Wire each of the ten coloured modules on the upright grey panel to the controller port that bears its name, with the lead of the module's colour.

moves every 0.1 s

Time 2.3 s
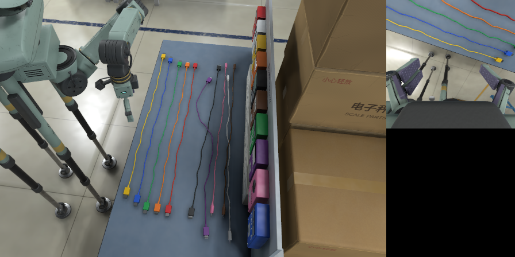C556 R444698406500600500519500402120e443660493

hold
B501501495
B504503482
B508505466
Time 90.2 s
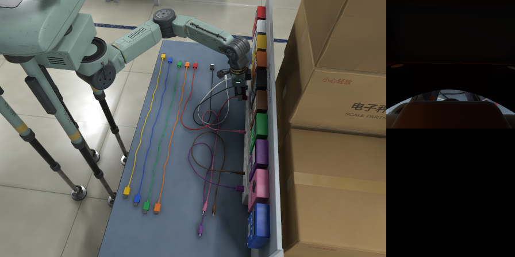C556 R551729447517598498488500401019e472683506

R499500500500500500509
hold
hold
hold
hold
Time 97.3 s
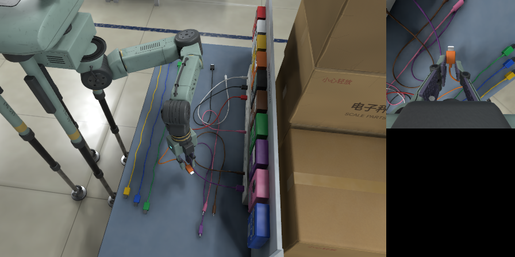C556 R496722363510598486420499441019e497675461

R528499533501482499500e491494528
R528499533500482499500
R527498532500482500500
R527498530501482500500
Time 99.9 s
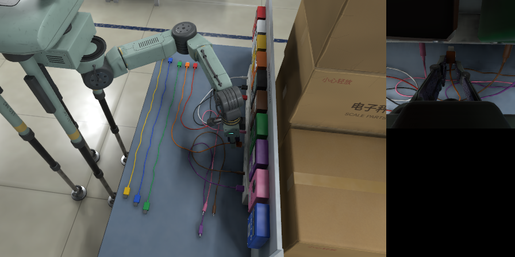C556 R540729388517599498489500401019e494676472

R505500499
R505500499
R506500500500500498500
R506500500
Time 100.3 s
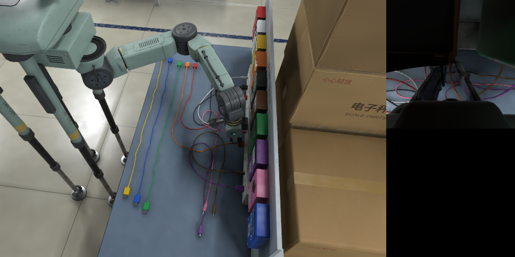C556 R541729388518598498489500401019e494676471

R507500500499500498500
R509500500
R510500500500499497500
R509501500
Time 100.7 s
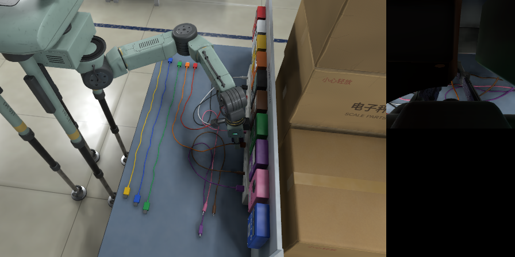C556 R543729387518598498489500401019e494676470

hold
hold
R503500500500500500500
R499499500500500501500
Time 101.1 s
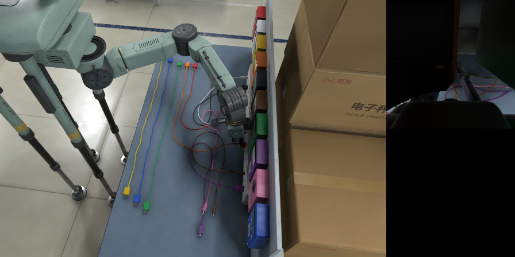C556 R543729387517598498489500401019e494677470

R498499500500500501500
hold
hold
R500500500500500500500
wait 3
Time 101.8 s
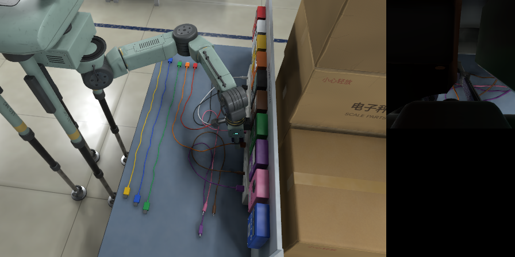C556 R543729387517599498489500401019e494677470

R499499500500500500510
R499499500500500500509
hold
hold
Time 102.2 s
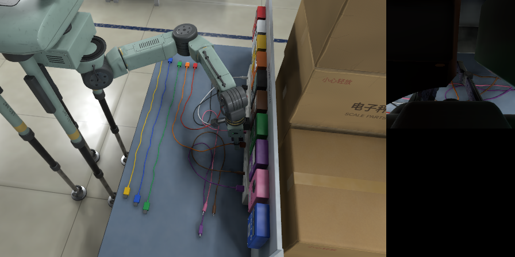C556 R543729387517599498489500401028e494677470

hold
hold
R492491501500499501500
R483480503500497501500
R473475509500492500500
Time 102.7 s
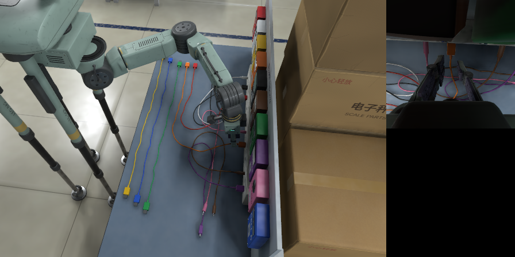C556 R539725388516599498491500400028e494675471

R467477517500486500500e489483519
R468485529500484500500e484486528
R472494540500483500500e480493536
R477500547500483501500e477498539
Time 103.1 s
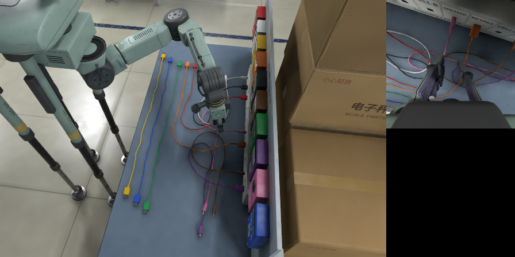C556 R526718400518598502513500401028e487669484

R479502549501483501500e474500540
R479503549501483501500e472501538
R480504547500484501500e470502536
R480504549500484501500e466502536
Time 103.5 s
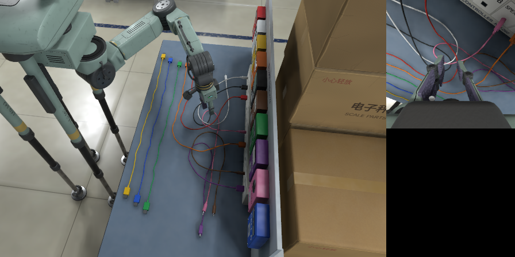C556 R516719424516598507540499409028e475670501

R481503549500484501500e464502533
R481503548501484501500
R480503548501484501500
R480503548500484500500
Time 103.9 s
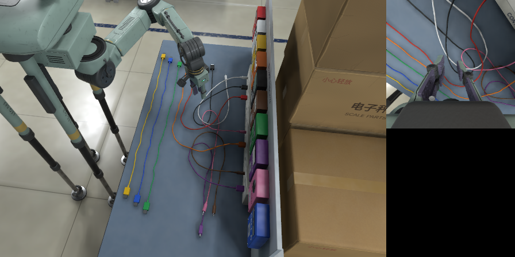C556 R509720442514599510559500419028e458671515

R480503548500484500500e454505526
R480503547501485501500e451492521
R481503547501485501500e448483516
R480503548500484500500e449491512
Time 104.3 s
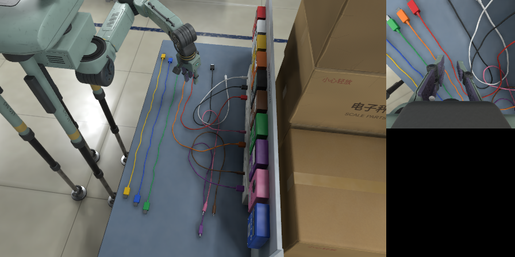C556 R499722466511598513578500438028e436669525

R480502547500484500500e451501511
R480503548500484500500e453505508
R481503547501484500500
R481503547501484501500
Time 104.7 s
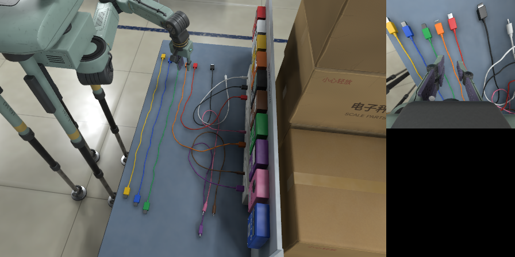C556 R490723487508598515591499459028e414671529

R481505546501484501500
R483513541500483500500e466507499
R486520533500484500500
R492523520501489500500
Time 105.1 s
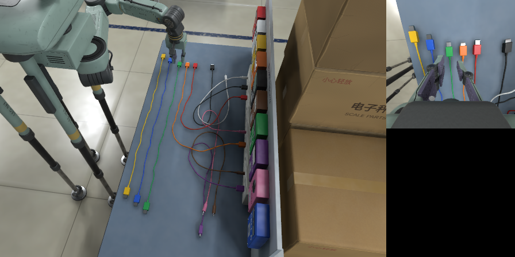C556 R483729504503599516598500482028e399675530

R498521506501495500500
R500513499
R500504499
hold
hold
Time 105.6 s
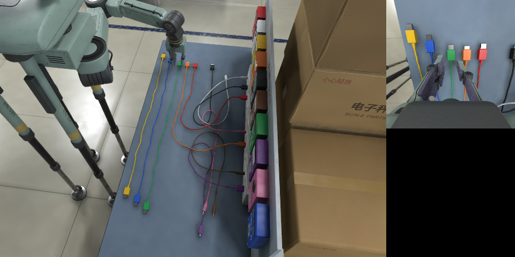C556 R483734504503598517599500484028e399678530

hold
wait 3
R501507500500498500500
R502514500500497500500
R501515500
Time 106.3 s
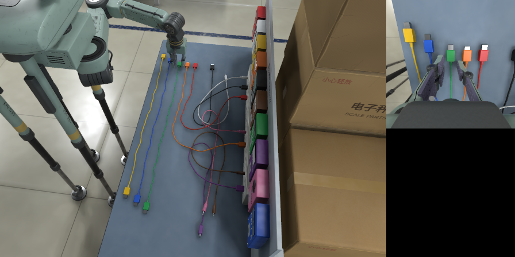C556 R484737504503598517599500486028e399680530

R500512500
R499507500
hold
R500501500500500500472
